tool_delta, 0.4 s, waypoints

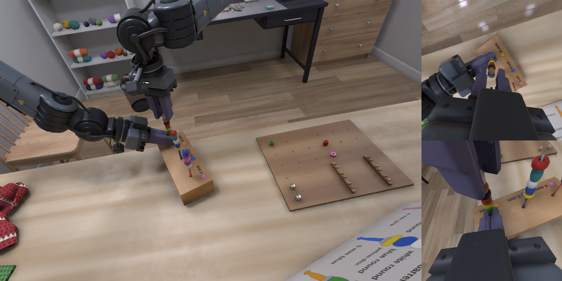R -166 440 462, 83 52 19, 22 0 -98, 5. L -162 344 462, 0 100 0, 94 1 -33, 22. Base. Camera 512, -7 70 71, 99 10 0

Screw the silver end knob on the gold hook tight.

R500499500500499500496 L501500499500499399500 B500500500
